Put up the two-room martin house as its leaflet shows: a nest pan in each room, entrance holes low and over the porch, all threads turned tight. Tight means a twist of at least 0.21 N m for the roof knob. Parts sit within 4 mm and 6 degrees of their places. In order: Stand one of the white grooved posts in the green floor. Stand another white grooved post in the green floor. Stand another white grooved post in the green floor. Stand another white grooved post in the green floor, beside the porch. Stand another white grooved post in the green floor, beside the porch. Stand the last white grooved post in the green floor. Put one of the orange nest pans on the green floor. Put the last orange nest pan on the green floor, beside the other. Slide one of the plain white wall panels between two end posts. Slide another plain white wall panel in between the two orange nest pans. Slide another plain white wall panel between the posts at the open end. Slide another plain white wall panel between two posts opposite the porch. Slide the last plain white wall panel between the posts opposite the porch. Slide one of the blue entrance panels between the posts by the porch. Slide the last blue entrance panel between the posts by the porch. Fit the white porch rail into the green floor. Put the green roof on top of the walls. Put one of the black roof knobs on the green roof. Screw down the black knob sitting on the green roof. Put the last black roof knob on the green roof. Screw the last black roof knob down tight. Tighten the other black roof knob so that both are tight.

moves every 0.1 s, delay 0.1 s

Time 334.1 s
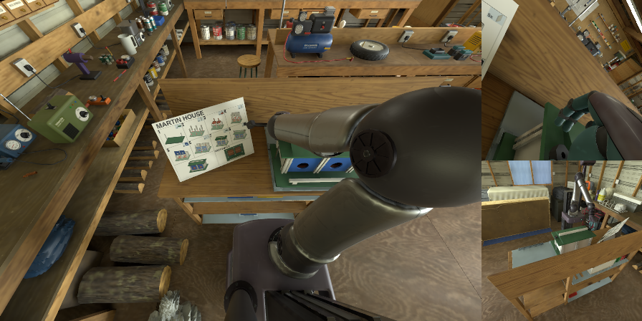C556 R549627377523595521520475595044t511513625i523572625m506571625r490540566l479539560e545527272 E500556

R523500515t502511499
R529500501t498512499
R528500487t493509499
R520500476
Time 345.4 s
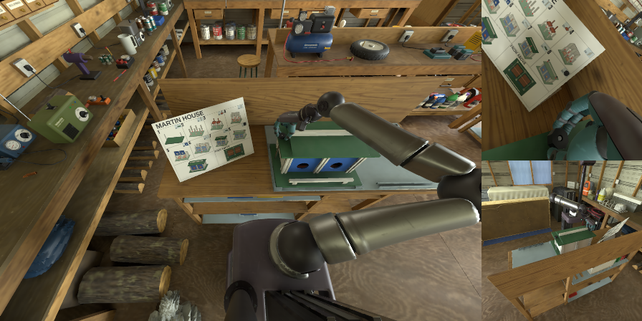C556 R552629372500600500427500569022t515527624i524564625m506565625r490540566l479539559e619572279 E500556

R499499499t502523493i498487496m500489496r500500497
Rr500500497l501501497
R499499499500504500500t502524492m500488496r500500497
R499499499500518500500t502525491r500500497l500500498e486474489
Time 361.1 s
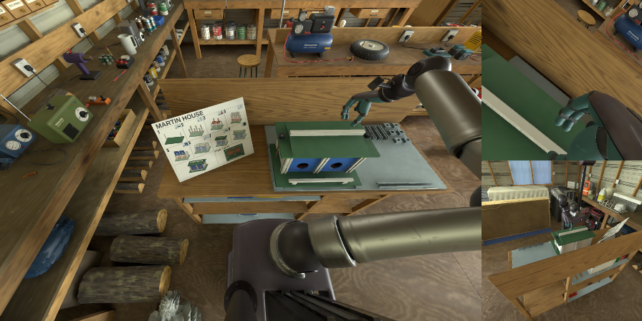C556 R617609373492598483484515598035t515522624i523572625m506572625r490540566l478539560e612560268 E500556

R558527498510487497500
R552532498510487496500
R541534498509489496500
R529532499507492497500
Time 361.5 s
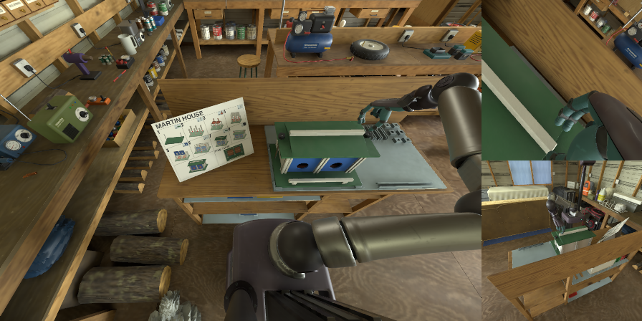C556 R638617373497600494468505595035t515522624i523572625m506572625r490540566l478539560e621574269 E500556

R516528499504496498500
R508523499e507517497
R502516499
hold
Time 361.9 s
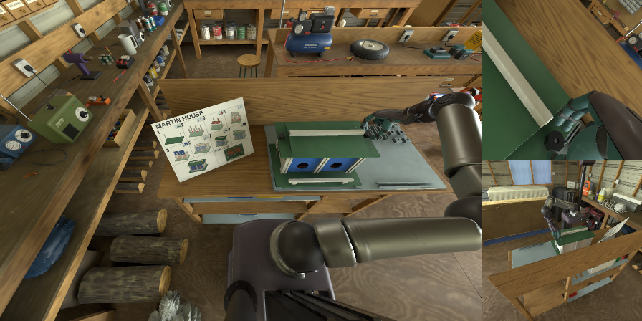C556 R646627373499600499462500592035t515522624i523572625m506572625r490540566l478539560e625582268 E500556

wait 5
R498499499
hold
hold
hold
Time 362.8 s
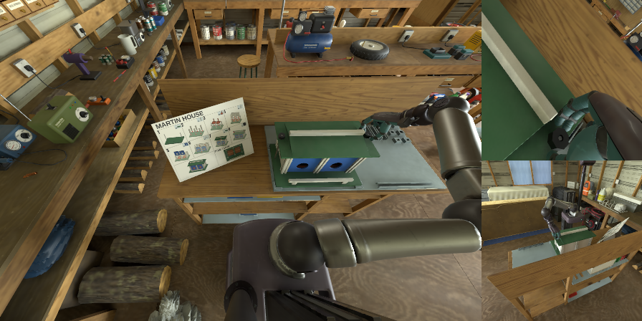C556 R646630373500600499462500592035t515522624i523572625m506572625r490540566l478539560e625584268 E500556

Rt500505500i500496500m500495500
hold
Rt500505500i500496500m500495500
Rt501500500i500496500m500495500
Rt500499500i500496500m500495500
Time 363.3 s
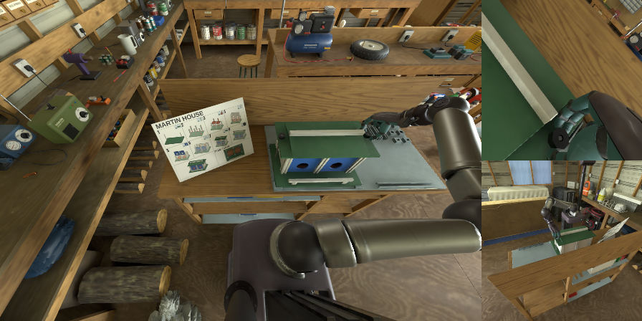C556 R646630373500600499462500592028t515525625i523569625m506568625r490540566l478539560e625584268 E500556

Ri500496500m500498500
Ri500496500m500501500
Ri500498500
Rt501511498i499497499m500495498r500500499l501500499
Rt502523494i499491497m500488496r500500497l501500497
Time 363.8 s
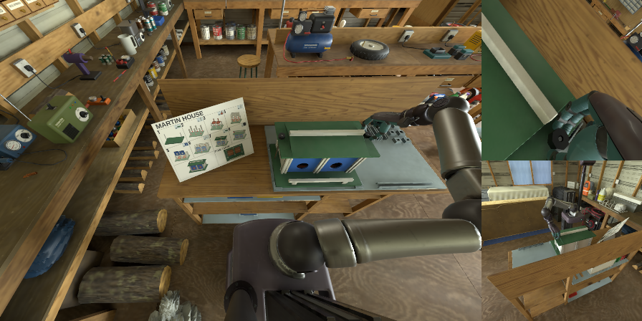C556 R646630373500600500462500592025t515524625i524564626m506566625r490540566l478539560e625584268 E500556

Rt502524492i499489496m499488495
Ri498488496m499488495r500500497l501500497
Rt503523493r500500497
Rr500500497l500500498
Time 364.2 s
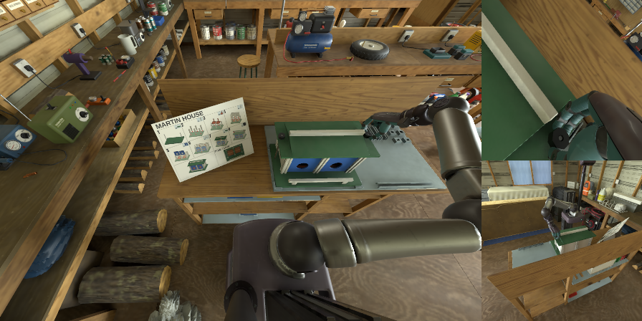C556 R646630373500600499462500592021t514527624i524563625m506563625r490540562l479539556e625584268 E500556

R499498499501504499500m500489496r500500497l500500498
R499498499501519499500t504525491i499487496m500488495r500500497l500500498
R498498499500535499500t504529489i498486495m500486494l500501498
R498498498500545500500t504530489i498485495r499501498l500501498
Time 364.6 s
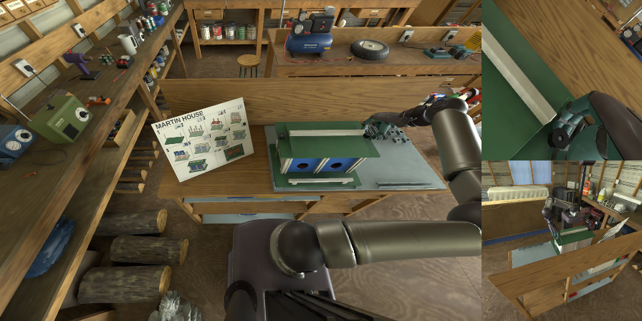C556 R646630373500600500473500596021t514527624i524563625m506563625r491540559l479539553e625582266 E500556

R498498498500549500500t503524492i498488496m499488495e468443492
R498499498501549500500t505527491i498487496m499486495r500501499l500501499
R498499499500550500500t506530489i497485495m499484493r500501499l500501499
R498499499500550500500t506532487i497484494
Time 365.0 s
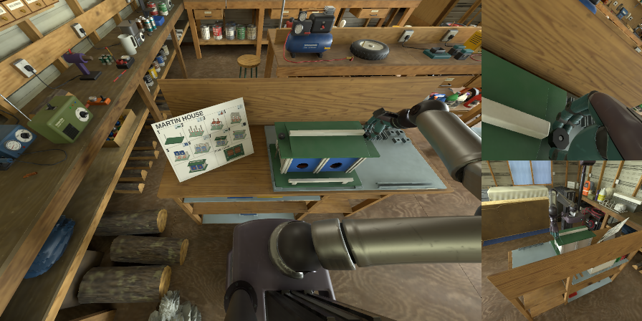C556 R646630373500600500530500595021t513528624i524563625m507564625r490541557l478541552e615564263 E500556

R498498499500545499500t507531488m498483492r500502499l500501499
R499498498500530499500
hold
R499498498
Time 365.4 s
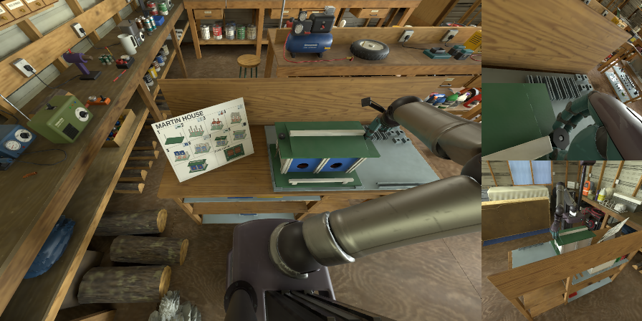C556 R647630373500600500570500572020t513528624i523563625m505563625r490543556l478542551e599547273 E500556

Re500501500
hold
hold
hold
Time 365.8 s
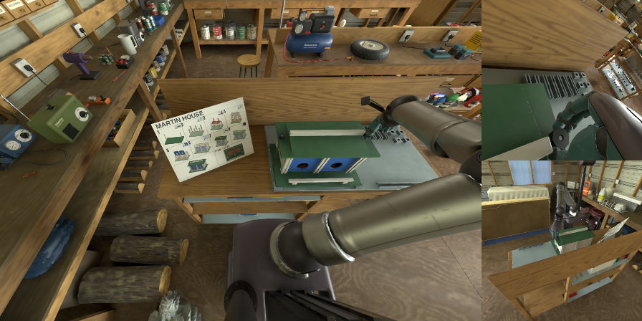C556 R646630373500600500571500571020t514528624i523563625m505563625r490543556l478542551e597546274 E500556

Rt504521494i499489497m501489496
Rt501505499i500497499m500497499
Rt500499500i500501500m499501500
Rt500497500i499503500m499503500
Rt500494500i499506500m500506500r500500501l500500501
Rt500494500i500507500m501507500r500500503l500498504
Rt501497500i500505500r500499503l500499503
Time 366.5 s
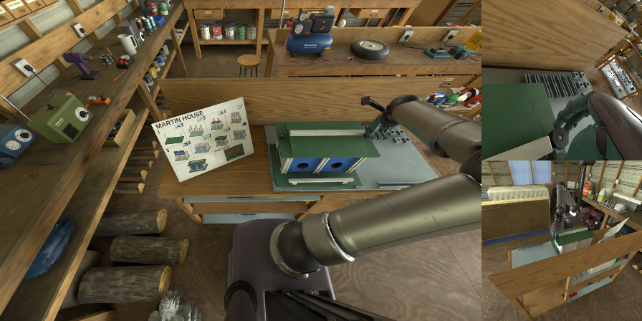C556 R646629373500600500571500570028t514524624i523568626m505567626r490543556l478542551e597546274 E500556

Ri500501500m501502500r500498506l500499504
R499500499500495500500r500499504l500500503
R499500499500481500500r499500504l500500503
R499500499500465500500r500500502e540532469
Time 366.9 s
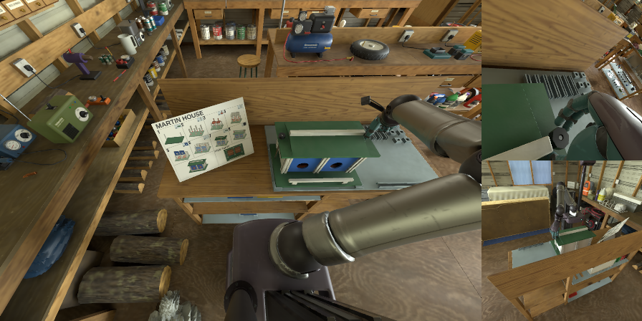C556 R646629373500600500570500571036t515521624i523572626m506572626r490541562l478540556e598546274 E500556

R500499499501455500500r500500502l501500501
R501498498501452500500r500500502l501500501
R501497498501451500500
R500498499501450500500r500499501l500499501e541565495
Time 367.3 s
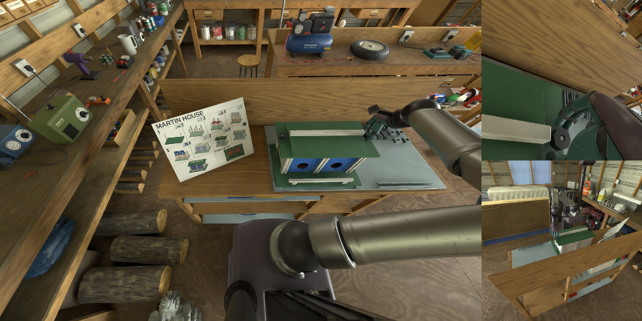C556 R646630373500600499531501595036t515521624i523572626m506572626r490541565l478540558e612560264 E500556

R500499499501450501500
R499500499501455501500
R499500499500470501500l501499501
R498499500500485500500
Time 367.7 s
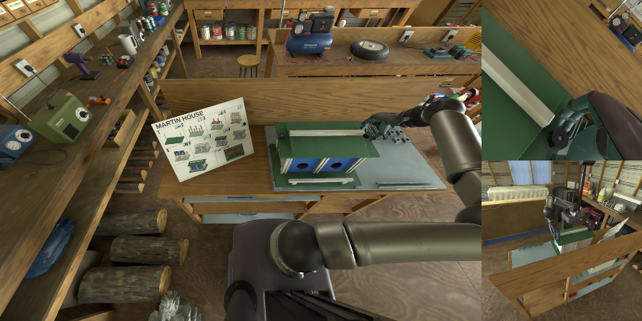C556 R646630373500600500474500596036t515521624i523572626m506572626r490540566l478540559e624580265 E500556

hold
R498499499
hold
Rt500505500i501494500m500494500
hold
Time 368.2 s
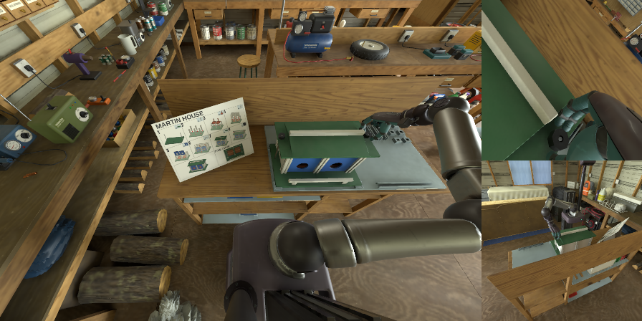C556 R646630373500600500461500592036t515521624i523572626m506572626r490540566l479539560e625583268 E500556

Rt500505500i500494500m500494500
Rt500504500i500494500m500494500
Rt500501500i500494500m500497500
Rt500502500i500498500m500497499
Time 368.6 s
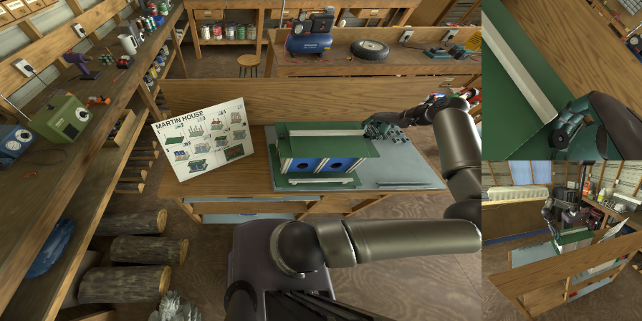C556 R646630373500600500461500592024t515526625i524564626m506566626r490540566l479539560e625583268 E500556

Rt501515496i499494497m500492496r500500499l500501499
Rt502527491i498488495m500487494r500500497l500500497
R500499499500506500500t503533487i497485494m499484492l501500497
R500499499500521500500r500500497l501500497e494485485
R500498499500537499500i497485495m499483493r500500497
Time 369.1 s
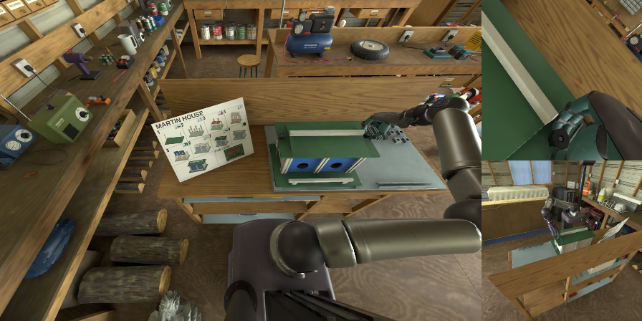C556 R646630373500600500461500592020t515528624i524562625m507564625r490540564l479539558e625583268 E500556

R500498499500548499500r500500497l500500498
R500498499501547499500r500500497l500500498
R500498498501532500500
Rt505531487m499482492r500501497l500501498
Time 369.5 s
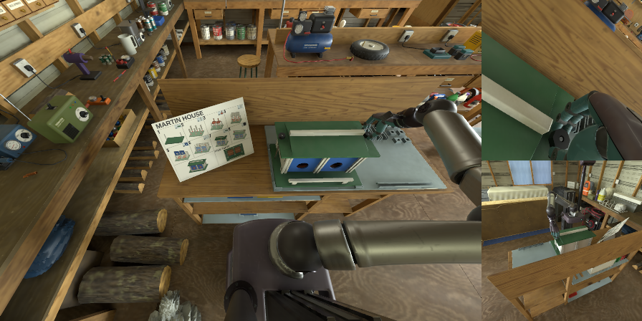C556 R646630373500600499503501600020t514528624i524561625m506565626r490540560l479539555e618568263 E500556

hold
hold
Rt507531487r499501499l500501499
R500499498500505499500
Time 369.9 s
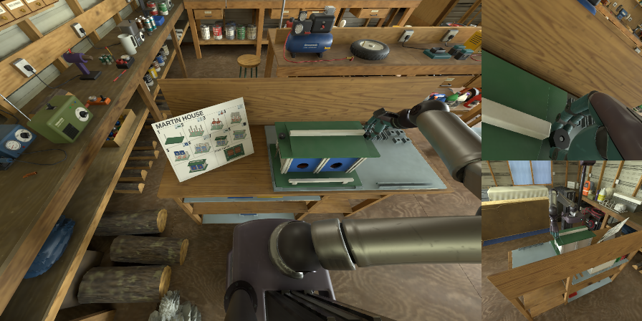C556 R646630373500600500523500597019t513529624i524561625m506565626r490541557l479540552e615563262 E500556

R500499499500519499500e482477509
R500499499499533500500r500501499l500501499
R500499499499543500500
R500499498500542500500
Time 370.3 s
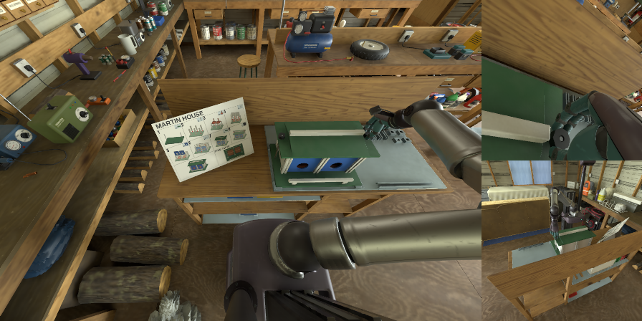C556 R646630373500600500540500592019t514529624i524561625m506565626r490542557l478541551e610557265 E500556

R500498498500529499500
hold
Rt510531487m500481491r500501500
hold
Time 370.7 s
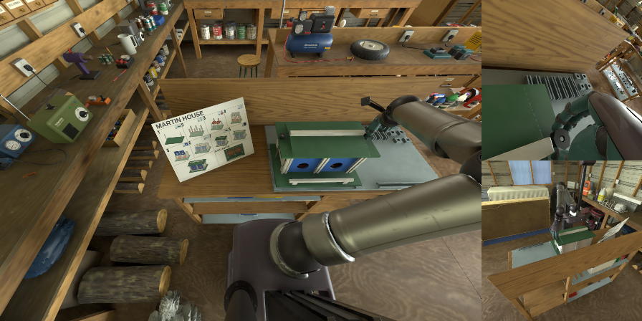C556 R646630373500600500570500571019t511529624i524561625m505565626r490542556l478542551e598546274 E500556

Rt511531487
Rt508521494i497490497m499487495
Rt502505499i499498499m499497499
Rt500499500i500501500m500501500
Rt500497500i500503500m500503500
Rt501494500i500508500m500506500r500499501l500500501
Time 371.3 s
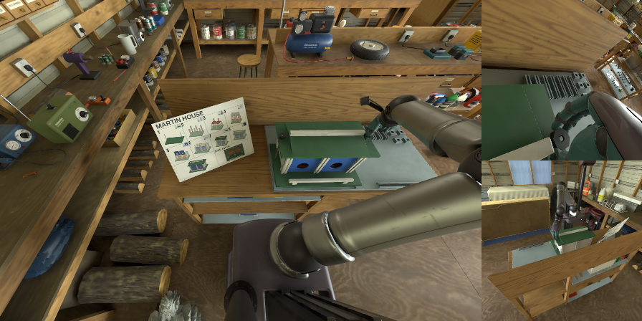C556 R646629373500600500571500571022t511528624i525562625m506567626r490543556l478542551e597546275 E500556

Rt502493500i500510499m500507499r500498503l500498504
Rt503496500i499509499m500503499r500497504l500499503
Ri499503500r500499506l501498505
R498500499500495500500l500500503
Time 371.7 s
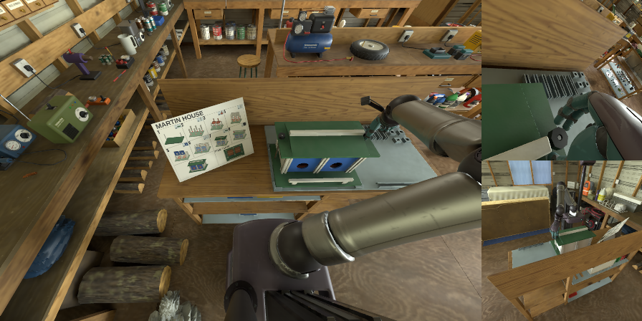C556 R647629373500600500571500570037t513521624i525573625m506573626r490541559l478541554e597546275 E500556

R498500499500480500500t501501500i499498500m500499500r500499503l500500503e523517480
R499500499500465501500r500500502l500500502
R500499498501455500500i500499500r500500502
R501497499501451500500
